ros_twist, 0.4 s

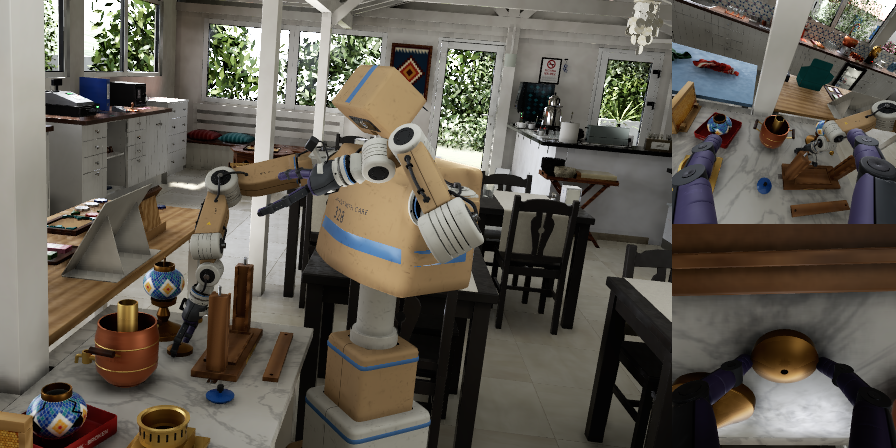R 423 -311 16, 25 -20 -95, 64 77 0, 65, tips 0 -40 146, 0 41 146. L 377 123 530, 58 -71 -40, -61 -71 35, 126, tips 0 75 146, 0 -74 147. Base. Camera 977 1363 792, -51 -83 -22, -86 50 8

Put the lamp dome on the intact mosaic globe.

right_twist: {linear: {x: 0.000, y: -0.001, z: 0.023}, angular: {x: 0.00, y: 0.00, z: 0.00}}
right_gripper: {position: 0.048}
right_thumb: {thumb_x: 0.000, thumb_y: 0.015, thumb_z: -0.003}
right_index: {index_x: 0.000, index_y: -0.018, index_z: -0.005}
left_twist: {linear: {x: 0.000, y: 0.000, z: 0.000}, angular: {x: 0.00, y: 0.00, z: 0.00}}
left_gripper: {position: 0.126}
left_thumb: {thumb_x: 0.000, thumb_y: 0.000, thumb_z: 0.000}
left_index: {index_x: 0.000, index_y: 0.000, index_z: 0.000}
cmd_vel: {linear: {x: 0.000, y: 0.000}, angular: {z: 0.000}}
